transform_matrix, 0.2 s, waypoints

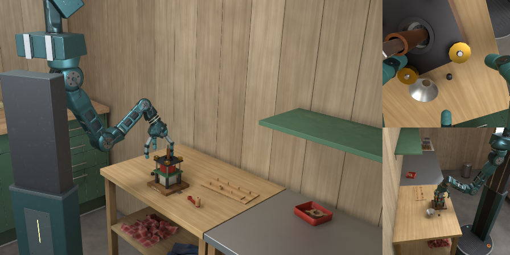R 433 -241 1012, 1 0 -100, -10 99 0, 122, tips 0 -70 152, 60 34 152, -59 34 153. Base. Camera -1236 -938 1766, 90 28 -33, 31 -95 2
matrix: -0.995 -0.100 0.005 0.433 -0.100 0.995 -0.002 -0.241 -0.005 -0.002 -1.000 1.012; gripper: 0.122; thumb: 0.000 -0.070 0.152; index: 0.060 0.034 0.152; middle: -0.059 0.034 0.153
base: 0.000 0.000 0.000

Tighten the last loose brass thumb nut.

matrix: -0.995 -0.098 0.001 0.440 -0.098 0.995 -0.004 -0.246 -0.001 -0.004 -1.000 1.012; index: 0.060 0.035 0.152; middle: -0.060 0.035 0.153
